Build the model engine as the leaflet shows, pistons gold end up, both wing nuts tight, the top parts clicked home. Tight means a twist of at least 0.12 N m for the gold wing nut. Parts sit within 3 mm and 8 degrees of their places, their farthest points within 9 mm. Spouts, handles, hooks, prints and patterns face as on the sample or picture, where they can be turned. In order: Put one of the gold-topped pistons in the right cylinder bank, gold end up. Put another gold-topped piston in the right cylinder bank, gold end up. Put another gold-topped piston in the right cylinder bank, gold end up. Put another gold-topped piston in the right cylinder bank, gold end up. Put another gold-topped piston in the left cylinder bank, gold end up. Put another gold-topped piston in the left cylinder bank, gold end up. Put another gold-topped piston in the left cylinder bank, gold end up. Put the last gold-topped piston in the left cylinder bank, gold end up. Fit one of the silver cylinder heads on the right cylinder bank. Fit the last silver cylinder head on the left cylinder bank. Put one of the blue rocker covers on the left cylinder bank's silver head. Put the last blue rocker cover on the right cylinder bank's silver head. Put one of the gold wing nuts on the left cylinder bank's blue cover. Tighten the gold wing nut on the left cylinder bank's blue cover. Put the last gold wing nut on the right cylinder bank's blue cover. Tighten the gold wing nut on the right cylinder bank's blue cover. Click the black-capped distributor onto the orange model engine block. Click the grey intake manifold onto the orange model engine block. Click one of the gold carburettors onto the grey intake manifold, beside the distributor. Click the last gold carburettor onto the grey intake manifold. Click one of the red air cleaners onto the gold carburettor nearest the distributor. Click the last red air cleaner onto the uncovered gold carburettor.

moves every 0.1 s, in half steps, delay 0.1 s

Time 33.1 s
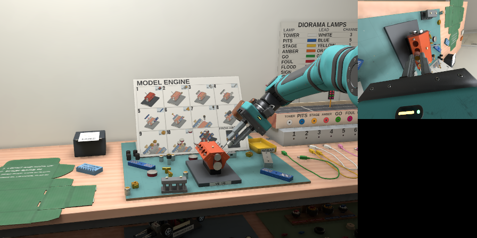C515 R543587517429569486432428487015

hold
hold
hold
hold
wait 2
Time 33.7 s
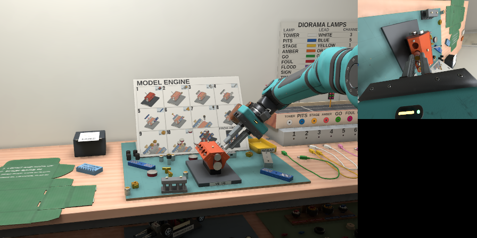C515 R541590516429569486432428487015

R499498498
R497500497
R495502498
R494504496
R492506496
R492506496
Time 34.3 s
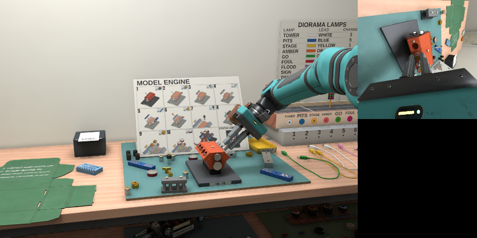C515 R540590516429569486432428487015

R492506496
R492506496
R490506497
R490508497
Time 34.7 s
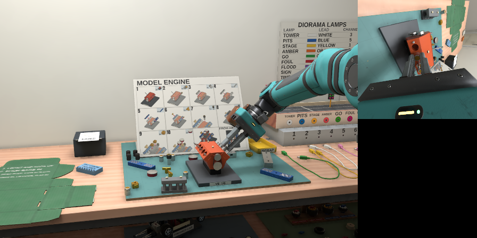C515 R538592516429569486432428487015

R492506496
hold
hold
hold
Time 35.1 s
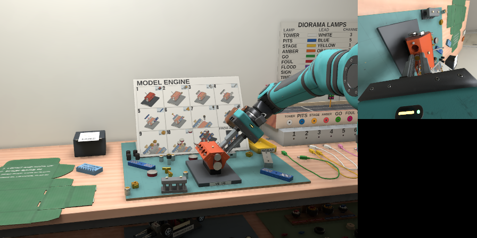C515 R537593516429569486432428487015

R501498497500500500511
hold
hold
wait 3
R508490499
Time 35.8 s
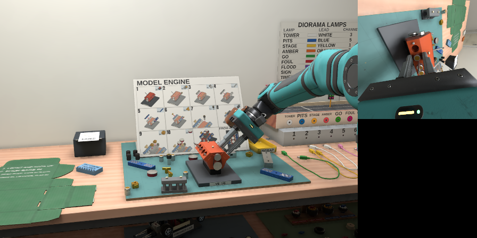C515 R537593515429569486432428487026

R518480502
R535460505
R553442507503500501500
R569422510508494497500
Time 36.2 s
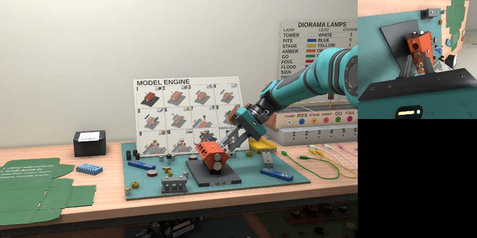C515 R540590516429569486432428487026

R575408510513488495500
R560404509522480490500
R537410502528472488500
R501424496535464484500
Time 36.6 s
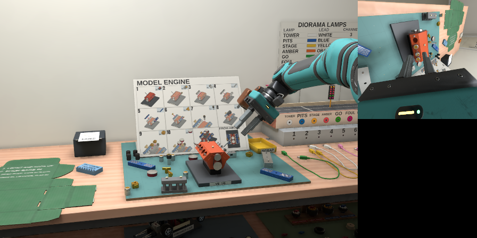C515 R551576518432572487431431477026

R471438489538458482503
R439452483543450479500
R418464478546442475500
R402478475548434473500
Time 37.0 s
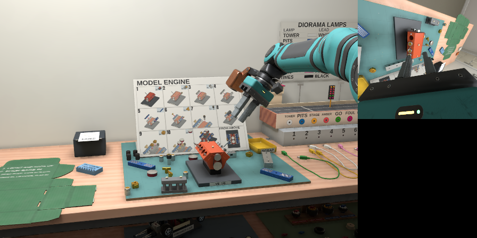C515 R546567517443581489434447447029

R396488475547428471500
R395502473543426470500
R395512473540424469500
R398524474536422469500
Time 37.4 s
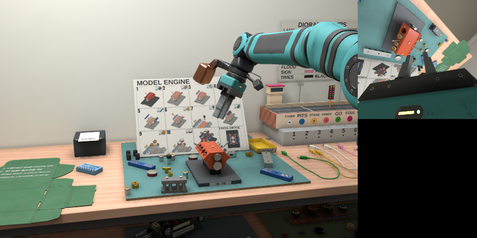C515 R530566513461592492455474415029

R402534475531422468503
R414548477527422469500
R425562479521424469500
R441582482517426469500
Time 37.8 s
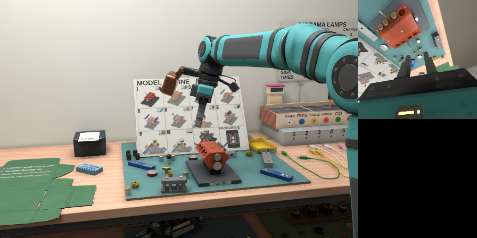C515 R514572509481598496494495400032

R453600487513430470500
R467614490509444478500
R480622492505462483500
R492610494503478490500
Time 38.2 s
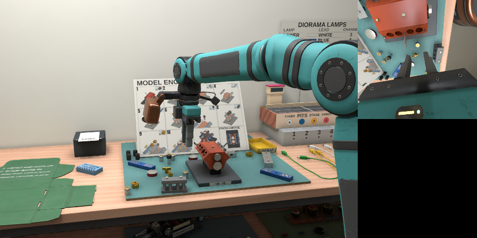C515 R507588507497600499530500404032

R499592496
R501566497
R501546497501500502500
hold
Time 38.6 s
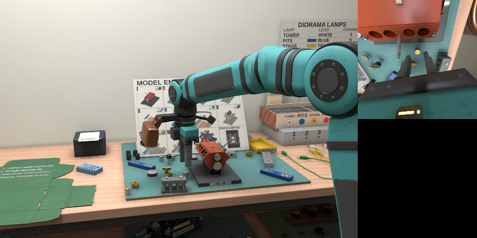C515 R506603507500600500536500407032

R501510497
hold
hold
hold
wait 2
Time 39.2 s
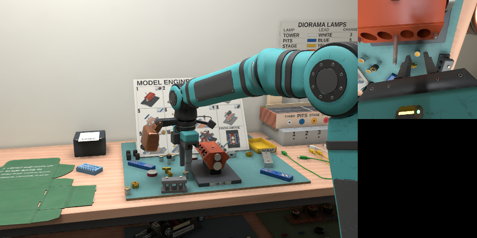C515 R506605507500600500536500407032

R502496499
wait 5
R501502497
R501508497
R501518497
R501524497
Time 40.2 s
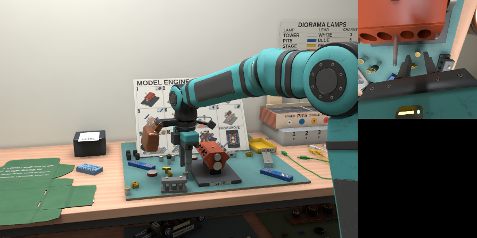C515 R506606507500600500536500407032

R501524497
R501518497
R501510497
R501502497500500500500
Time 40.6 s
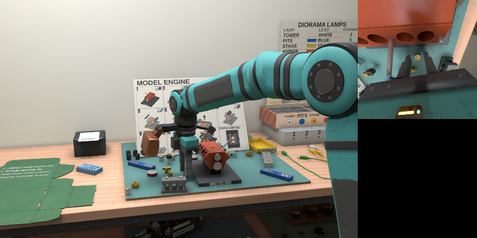C515 R506610507500600500536500407032

hold
R502498499500500500476
hold
hold
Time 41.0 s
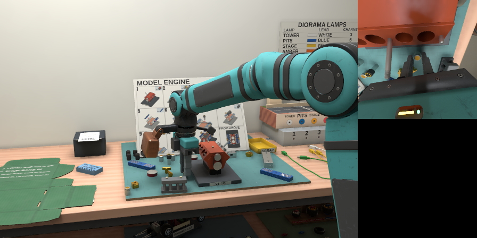C515 R506611507500600500536500407016

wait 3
R501486497
R501474497
R501446497
R501422497500502500500
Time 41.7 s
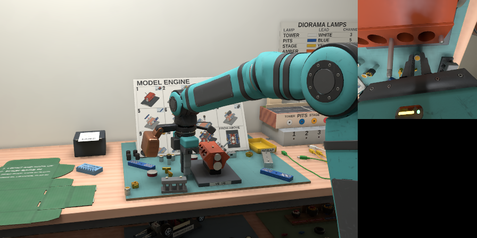C515 R506610507500600500536500407015

R504392499499508503500
R508370497498518507500
R515364499495538517500
R523368498491558524500
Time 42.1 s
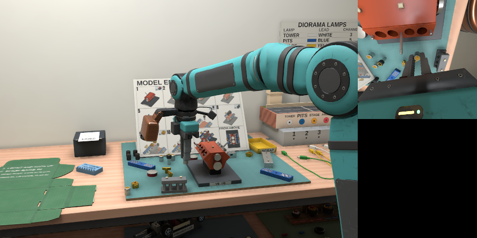C515 R506595507499600500532500405015

R532380501485572531500
R541392503482578534500
R553404505478580533500
R563416504473580533500
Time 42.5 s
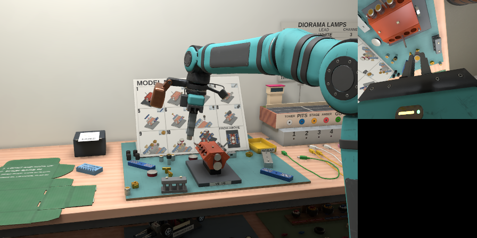C515 R510576508483599496498496400015

R572430507471576531500
R580448506467574528500
R585470506465570527500
R587492506462568526500
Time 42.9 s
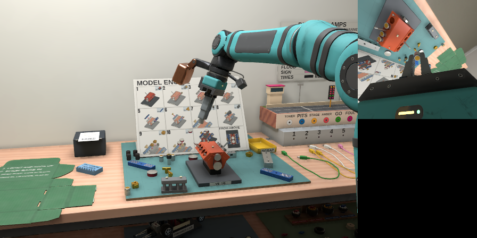C515 R521564509464593493459477412015

R585516506459566527500
R581536508456566526500
R577554507452564525500
R572568505449562524500
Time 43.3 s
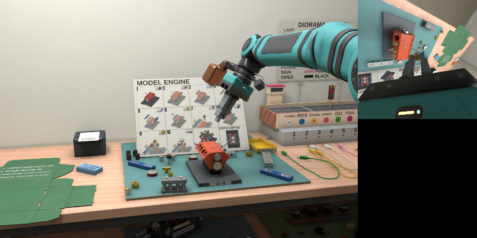C515 R534565510447584490435452441015

R561582504452554521500
R547592501460542518500
R518590498474528511500
R494578494
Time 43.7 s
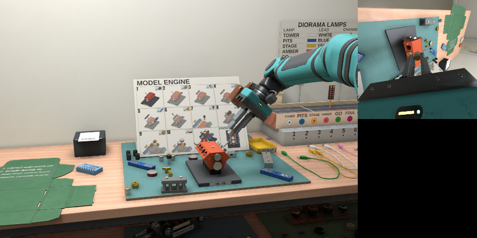C515 R544577512434574487430433478015

R480556492494506502500
R478536493
hold
hold
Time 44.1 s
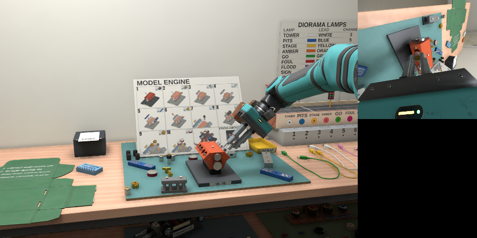C515 R543588511431571487430430487015

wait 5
R499498498
R499500496
R497502497
R494504496
